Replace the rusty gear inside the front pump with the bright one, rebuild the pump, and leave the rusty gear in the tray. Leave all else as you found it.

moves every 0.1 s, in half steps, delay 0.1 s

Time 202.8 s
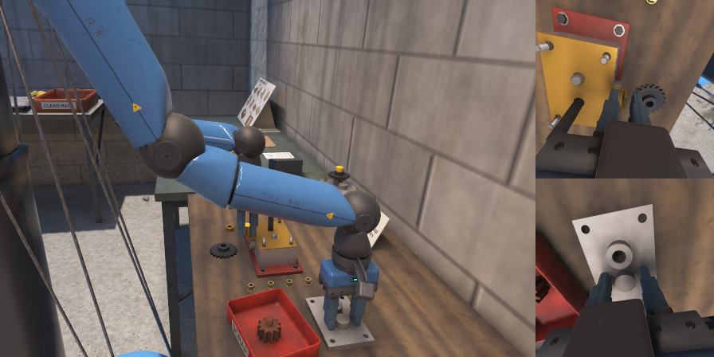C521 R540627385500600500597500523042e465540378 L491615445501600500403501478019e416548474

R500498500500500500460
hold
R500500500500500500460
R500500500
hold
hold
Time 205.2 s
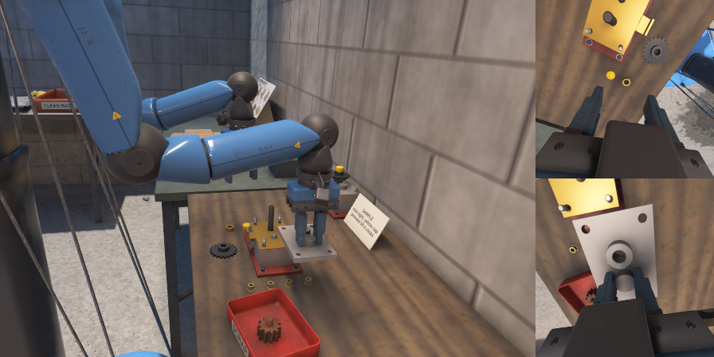C521 R523599416501600500597499523027e449546385 L484588473501600499414500450067e407550479

R447466595 L474494603502474500500
R452472592 L474496605502474500500
R456482584 L474498605502472500500
R470498559 L474500605502472500500
R483510529 L476502605502472500500
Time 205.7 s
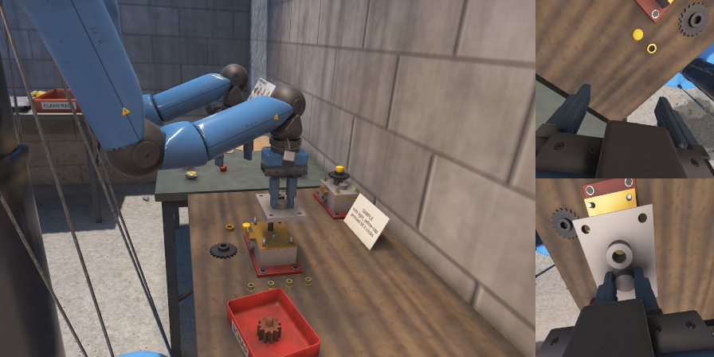C521 R510592440501600500597499523027e447545392 L477587501501600499430500429094e403550480

R493508511 L477506601502474500500
L476510595502476500500
L481516574502484500500
L489520547
L495514523
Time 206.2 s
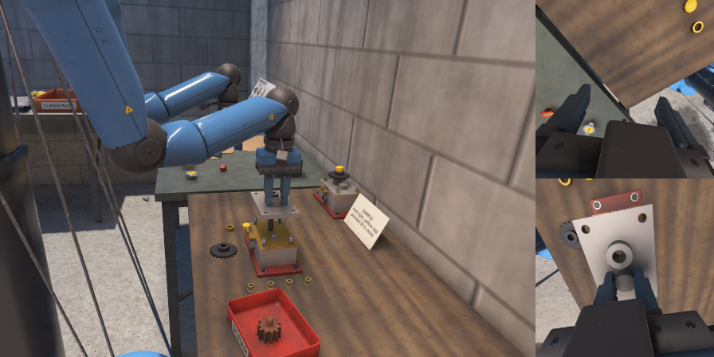C521 R508593444500600500597500523027e447545393 L471589526501600500447500415094e406550483

hold
L500500500
hold
hold
hold
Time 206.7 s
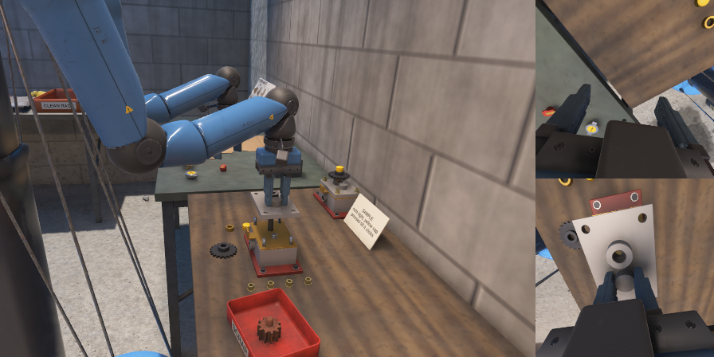C521 R508593444500600500597500523027e447545393 L470591529500600500447500415094e407550484

R500498500
R500500500
R500502500
R498504500
R498506500
